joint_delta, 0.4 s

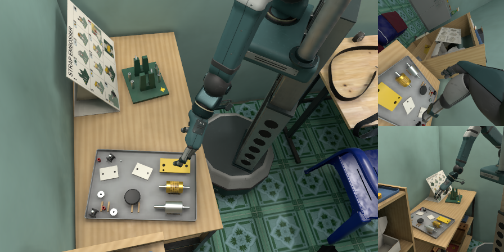R joints -79 41 118 -23 -38, 173 537 270, 41 13 -90, -32 95 0, 96, tips 15 -12 123, 21 106 124, 4 106 125. Torso joints 870. Base. Camera 51 906 1083, 14 -48 -87, -91 -42 8

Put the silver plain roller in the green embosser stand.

R500499500501500500i500500500m500500500 T469 B500500500
